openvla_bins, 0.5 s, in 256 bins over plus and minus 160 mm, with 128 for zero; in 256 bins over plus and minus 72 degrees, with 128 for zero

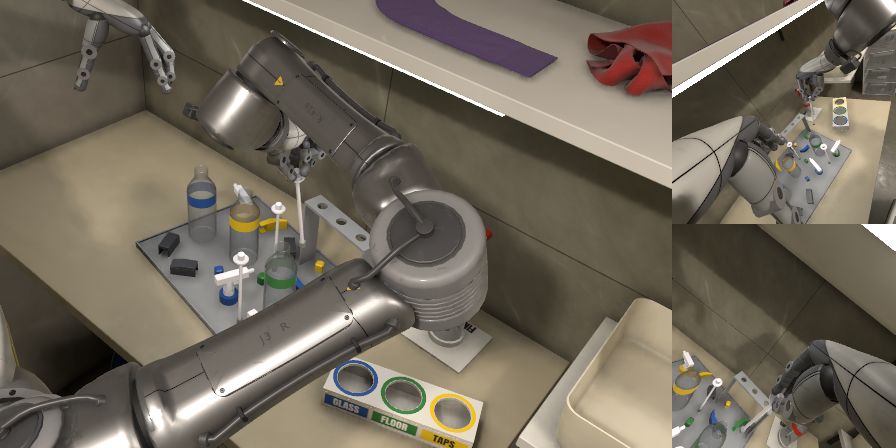R -60 -83 1056, 5 62 78, 58 -66 49, 2, tips 17 39 134, 26 58 136, 6 57 135, -11 47 60. L -319 -210 1050, -10 86 50, -95 7 -32, 104, tips 9 10 133, 25 -112 135, 6 -113 135, -11 -113 131. Base. Camera 976, 10 -77 -63

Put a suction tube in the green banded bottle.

99 130 134 138 133 122 0 127 128 128 128 128 128 128 128 128 128 128 128 128 128 128 128 128 128 255 128 128 128 128 128 128 128 128 128 128 128 128 128 128 128
